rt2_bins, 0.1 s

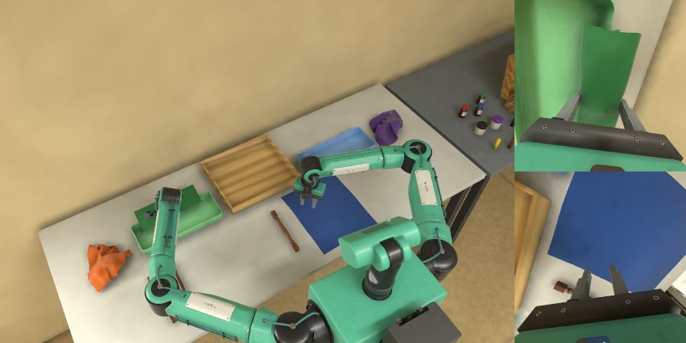R 560 -109 73, 0 -1 -100, -76 -65 1, 35. L 813 382 59, 50 3 -87, 87 5 50, 71. Base. Camera -326 536 1566, 58 -28 -77, -46 -89 -2

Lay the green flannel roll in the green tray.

0 128 128 128 128 128 128 174 126 128 127 128 128 128 112 128 128 128
